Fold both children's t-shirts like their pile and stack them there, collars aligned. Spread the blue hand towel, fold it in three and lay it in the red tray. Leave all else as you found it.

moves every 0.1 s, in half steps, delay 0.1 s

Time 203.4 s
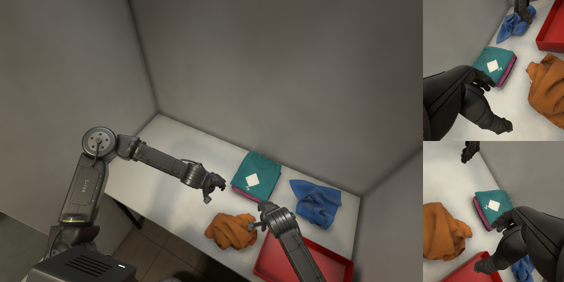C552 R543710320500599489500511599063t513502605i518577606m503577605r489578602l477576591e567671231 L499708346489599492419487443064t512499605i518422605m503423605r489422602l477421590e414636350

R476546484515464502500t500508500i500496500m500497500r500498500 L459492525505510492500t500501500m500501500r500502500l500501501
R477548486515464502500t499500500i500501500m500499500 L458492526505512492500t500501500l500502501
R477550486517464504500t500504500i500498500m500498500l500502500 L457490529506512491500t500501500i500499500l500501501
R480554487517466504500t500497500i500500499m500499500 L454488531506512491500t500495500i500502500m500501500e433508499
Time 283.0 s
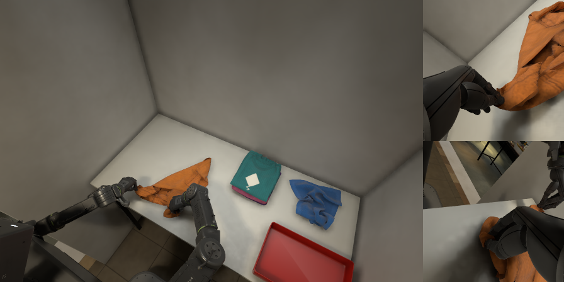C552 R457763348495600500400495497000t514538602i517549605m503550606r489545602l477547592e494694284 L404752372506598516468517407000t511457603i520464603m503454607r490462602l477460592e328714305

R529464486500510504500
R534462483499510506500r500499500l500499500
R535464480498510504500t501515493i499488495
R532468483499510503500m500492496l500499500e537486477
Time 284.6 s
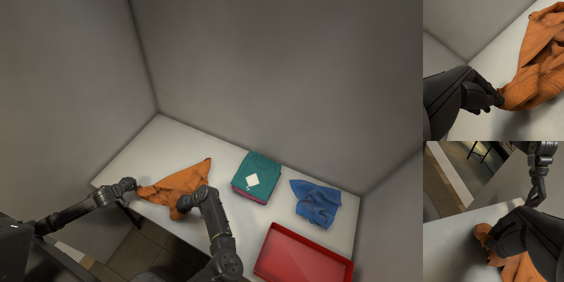C552 R465753344492600501401492507000t514538602i517549605m503549606r489543602l477545592e506691275 L404751372506598516468517407000t511457603i520464603m503454607r490462602l477460592e327714305

R542448476501518506500 L499450503506500499500
R555434471501522509500 L501434506508502497500
R563422468502526511500 L501424509508502497500
R564418470503526512500 L500420512510502496500
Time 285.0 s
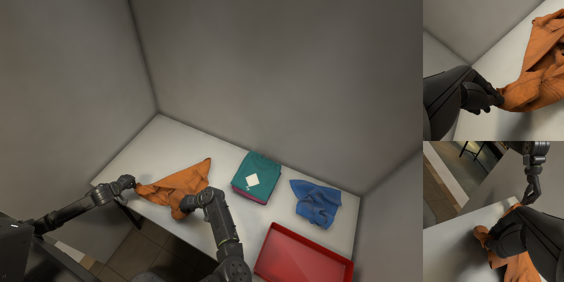C552 R470747342489599502402489514000t513538602i517549605m503549606r489543602l477545592e513689269 L404746373506598518468519407000t511457603i520464603m503454607r490462602l477460592e327713306

R561416474503526512500e548466437 L503420512511502495500
R556416477503526512500e543464440 L504420514512502497500
R553416479504526514500 L505418516514502496500
R548416482504528514500 L504418518514502496500
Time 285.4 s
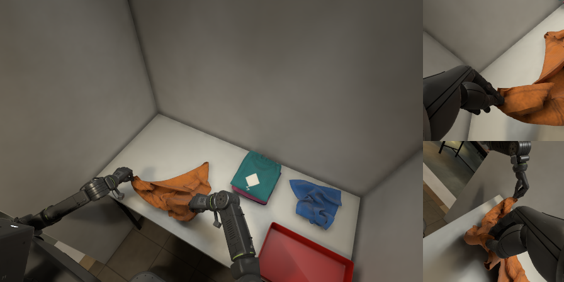C552 R482731337483598506407481530000t513538602i517549605m503550606r489543602l477545592e521684257 L404731376509596525467526409000t511458603i520464603m503454607r490462602l477460592e326711310

R545416486505528516500 L507416519513502494500
R540416489507528515500 L507416519513502494500
R536414494510528515500 L510416520515502493500e508486540
R532414499510526515500 L508414521516504495500e509484541
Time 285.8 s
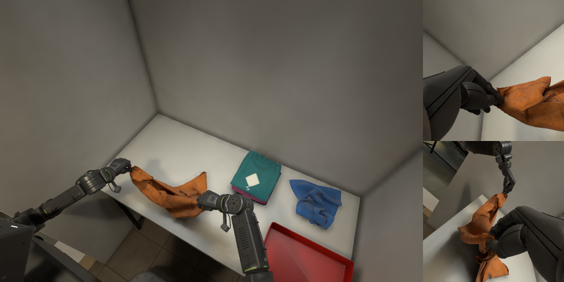C552 R490717335476596513415473545000t513538602i517549605m503550606r489543602l477545592e527679248 L406717379512594532467534412000t511458603i520464603m503454607r490462602l477460592e327709315

R531412504511526517500 L510412524517504494500e514484541
R531410511513528518500 L513412528519504493500e517484539
R531410516514528519500 L516410530521504492500
R533410519517528520500 L517410532522504491500
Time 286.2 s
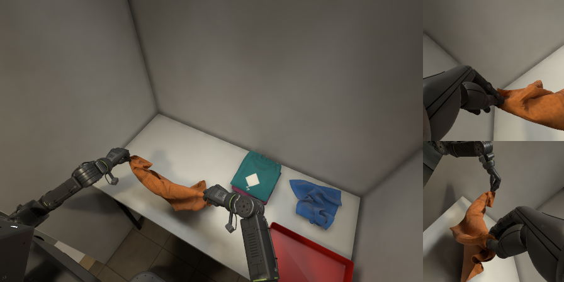C552 R495702336470592523426462556000t513538602i517549605m503550606r489543602l477545592e529675241 L408702384516590541466544417000t511457603i520464603m503454607r490462602l477460592e329706322

R534410524517528520500e507480489 L517408534522504491500
R536410527519528519500 L519410538521504489500
R533408531520528516500 L519410538521504489500
R532408532520528516500 L519410538521506489500
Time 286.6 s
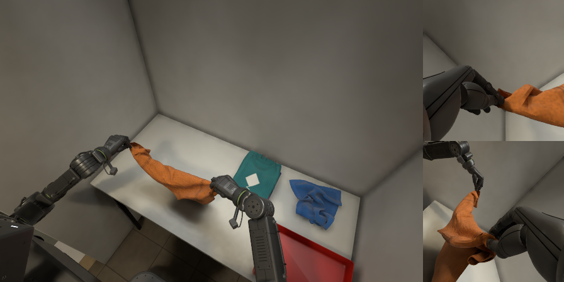C552 R501686341464586537441448562000t513538602i517549605m503550607r489543602l477545592e530671238 L411686390522583551467555424000t511457603i520464603m503454607r490462602l477460592e333703329

R529410531518528514500 L519408538521506492500
R526410531520528513500 L519410538521504492500
R525410529519528512500 L519410538518504491500
R524412530518528510500e506472510 L518412536518504491500
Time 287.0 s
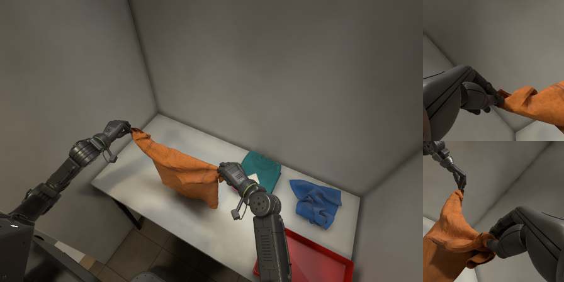C552 R506672346464579550455438565000t513538602i517549605m503550607r489543602l477545592e531669238 L415672397527576559468565431000t511457603i520464603m503454607r490462602l477460592e339699336

R525412532517528508500 L518412536518506491500
R524412535517528508500 L519412538518506491500
R524412535518526506500 L518412540516504492500
R522412536518526506500 L518412540516504492500
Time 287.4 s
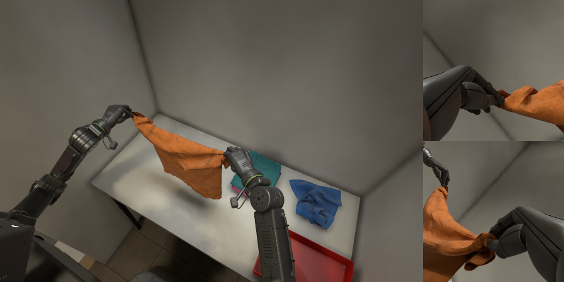C552 R511655353470570565471428564000t512538602i517549605m503550607r489543602l477545592e532664240 L419655405533568566470574440000t511457603i520464603m503454607r490462602l477460592e344694343

R522414536517526504500i500488495 L518412540515504490500
R522416536515526505500 L519416538515506490500
R517426532514524503500 L516428533512504493500e527460528
R512442523511518503500 L513444525511504495500
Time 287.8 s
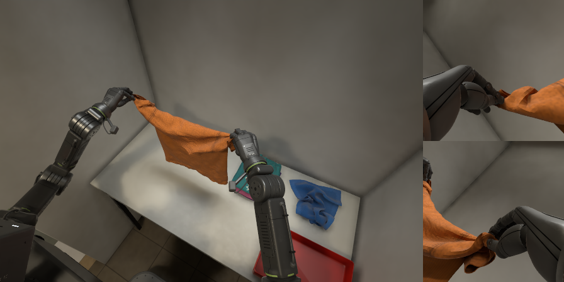C552 R516640360479563575483422560000t513538602i518548605m503550607r489543602l477545592e532658245 L423640412538560570472580447000t511457603i520464603m503454607r490462602l477460592e351687349

R506464513 L506466513
hold
R500494500502502499500 L499494498
R498498497502502499500
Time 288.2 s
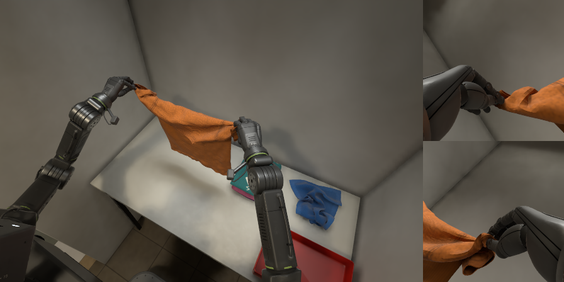C552 R518633364484559579489419558000t513538602i519548605m503550607r489543602l477545592e532654247 L425633416540556572472583451000t511457603i520464603m503454607r490462602l477460592e353683352

hold
hold
hold
hold
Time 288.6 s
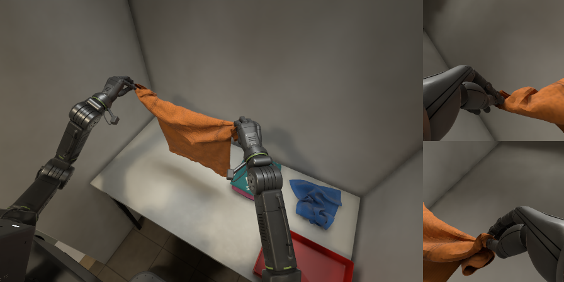C552 R518633364485558580489419557000t513538602i519548605m503550607r489543602l477545592e532654247 L425633416540556573472583451000t511457603i520464603m503454607r490462602l477460592e353683352

hold
R496498498 L496498498
hold
hold
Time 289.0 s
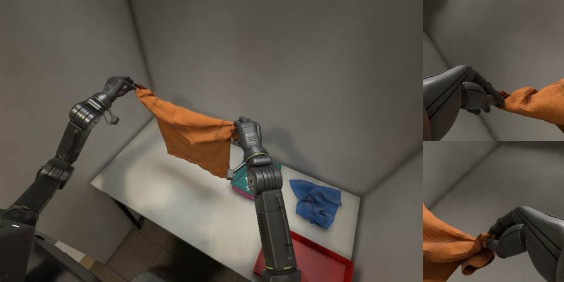C552 R518633364485558580489419557000t513538602i519548605m503550607r489543602l477545592e532654247 L425633416540556573473583451000t511457603i520464603m503454607r490462602l477460592e353683352

hold
hold
hold
hold
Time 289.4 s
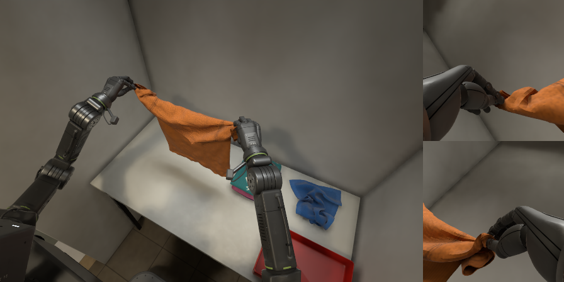C552 R518633364485558580489419557000t513538602i519548605m503550607r489543602l477545592e532654247 L425633416540556573473583451000t511457603i520464603m503454607r490462602l477460592e353683352

hold
hold
hold
hold
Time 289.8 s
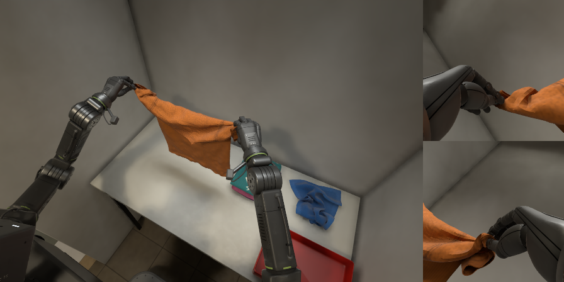C552 R518633364485558580489419557000t513538602i519548605m503550607r489543602l477545592e532654247 L425633416540556573473583451000t511457603i520464603m503454607r490462602l477460592e353683352

hold
hold
hold
hold
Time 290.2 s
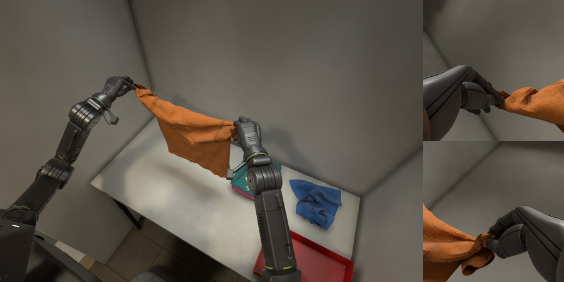C552 R518633364485558580489419557000t513538602i519548605m503550607r489543602l477545592e532654247 L425633416540556573473583451000t511457603i520464603m503454607r490462602l477460592e353683352

hold
hold
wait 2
B501500500
B507500500
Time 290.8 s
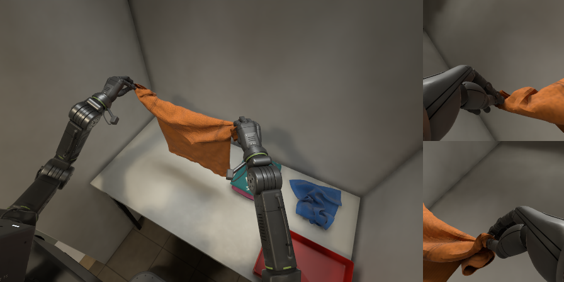C552 R518633364485558580489419557000t513538602i519548605m503550607r489543602l477545592e532654247 L425633416540556573473583451000t511457603i520464603m503454607r490462602l477460592e353683352

B518499499
L500502504 B531499499
R505506508498500501500 B540499499
B543499499
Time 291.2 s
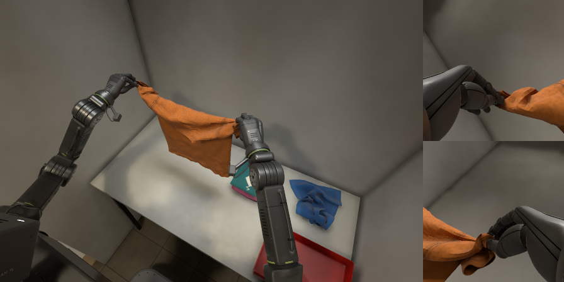C552 R521632368485558580489419557000t513538602i519548605m503550607r489543602l477545592e536654253 L428632420541555573473583452000t511457603i520464603m503454607r490462602l477460592e357683358

B540499499
B533499499
B521499499
B508500499
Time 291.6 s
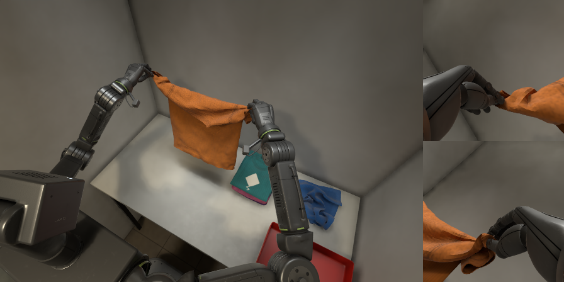C552 R532634386485559579489419558000t513538602i519548605m503550607r489543602l477545592e544654267 L438634438541556572472583451000t511457603i520464603m503454607r490462602l477460592e365683373

hold
hold
hold
hold
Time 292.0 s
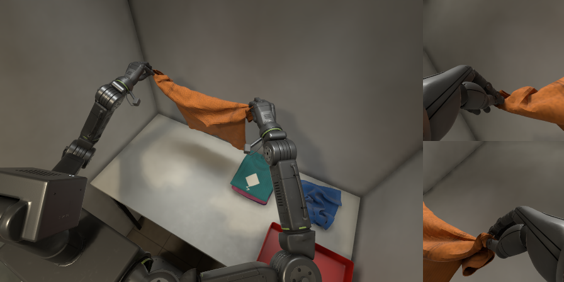C552 R531632384485558580489419557000t513538602i519548605m503550607r489543602l477545592e546654268 L438632437541555572472583452000t511457603i520464603m503454607r490462602l477460592e366683375

hold
hold
hold
hold
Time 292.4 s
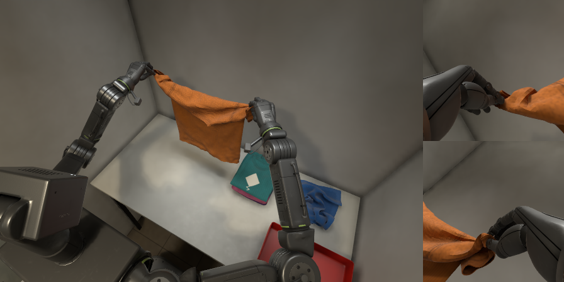C552 R532633386485559579489419558000t513538602i519548605m503550607r489543602l477545592e545654269 L439633439541556572472583451000t511457603i520464603m503454607r490462602l477460592e367683375

hold
hold
hold
hold
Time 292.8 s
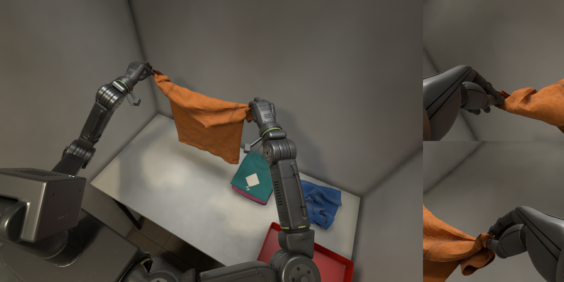C552 R532633385485559580489419558000t513538602i519548605m503550607r489543602l477545592e545654269 L439633438541556572472583452000t511457603i520464603m503454607r490462602l477460592e367683375

hold
hold
hold
hold
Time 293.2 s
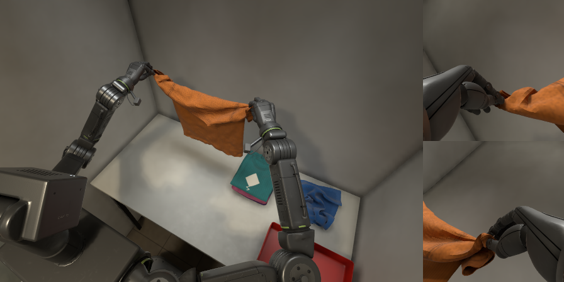C552 R532633385485559580489419558000t513538602i519548605m503550607r489543602l477545592e545654269 L439633438541556572472583452000t511457603i520464603m503454607r490462602l477460592e367683375

hold
hold
hold
hold
